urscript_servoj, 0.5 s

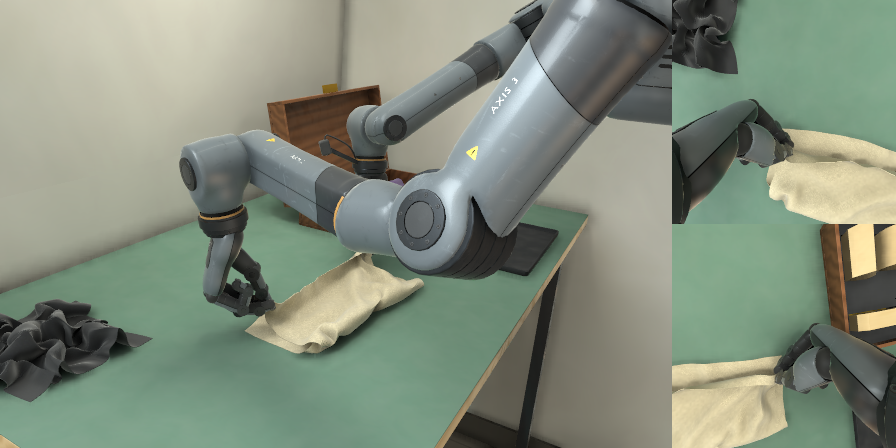R joints 56 50 -86 92 79 -60 102, 498 -130 823, -48 53 -70, 46 -53 -71, 0, tips 16 41 124, 24 50 125, 6 49 125, -14 43 56. L joints 20 13 -19 79 27 -97 68, 512 148 823, -51 -52 -69, -49 -49 72, 0, tips 18 -45 123, 24 -53 126, 6 -42 122, -14 -43 56. Torso joints 761. Base. Camera 42 745 1224, 48 -81 -34, -85 -52 4
servoj([0.9695, 0.8686, -1.4979, 1.6011, 1.3767, -1.0557, 1.7814]) # right
rq_move(255) # right
set_thumb([0.016, 0.041, 0.124]) # right
set_index([0.024, 0.050, 0.125]) # right
set_middle([0.006, 0.049, 0.125]) # right
set_ring([-0.014, 0.043, 0.056]) # right
servoj([0.3536, 0.2205, -0.3289, 1.3840, 0.4757, -1.6978, 1.1849]) # left
rq_move(255) # left
set_thumb([0.018, -0.045, 0.123]) # left
set_index([0.024, -0.053, 0.126]) # left
set_middle([0.006, -0.042, 0.122]) # left
set_ring([-0.014, -0.043, 0.056]) # left
set_torso([0.761])
set_base([0.000, 0.000, 0.0000])

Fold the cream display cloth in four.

servoj([0.9713, 0.8362, -1.4901, 1.5373, 1.3944, -1.0576, 1.7445]) # right
set_thumb([0.021, 0.070, 0.110]) # right
set_index([0.022, 0.034, 0.118]) # right
set_middle([0.006, 0.034, 0.116]) # right
set_ring([-0.013, 0.042, 0.057]) # right
servoj([0.3911, 0.2184, -0.3288, 1.3191, 0.4847, -1.6708, 1.1719]) # left
set_thumb([0.021, -0.070, 0.109]) # left
set_index([0.023, -0.033, 0.117]) # left
set_middle([0.006, -0.034, 0.116]) # left
set_ring([-0.013, -0.043, 0.056]) # left
